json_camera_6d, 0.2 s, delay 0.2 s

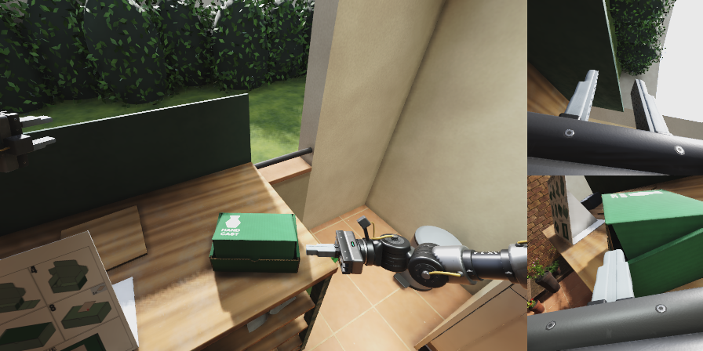R 126 201 614, -99 1 13, 11 -45 89, 0. L -511 -106 536, 4 -40 91, 22 -89 -40, 40. Base. Head 3 39. Camera 1510, 0 -78 -63
{"right": {"position": [0.126, 0.201, 0.614], "rotation": [-0.071, -0.893, -0.444, 0.109, -0.450, 0.886], "gripper": 0.000}, "left": {"position": [-0.511, -0.106, 0.536], "rotation": [-0.974, -0.220, -0.049, 0.221, -0.889, -0.402], "gripper": 0.040}, "base": [0.000, 0.000, 0.000], "head": [0.050, 0.680]}

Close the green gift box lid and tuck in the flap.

{"right": {"position": [0.127, 0.173, 0.605], "rotation": [-0.247, -0.825, -0.508, 0.286, -0.563, 0.776], "gripper": 0.000}, "left": {"position": [-0.511, -0.106, 0.536], "rotation": [-0.974, -0.220, -0.049, 0.221, -0.889, -0.402], "gripper": 0.040}, "base": [0.000, 0.000, 0.000], "head": [0.048, 0.680]}
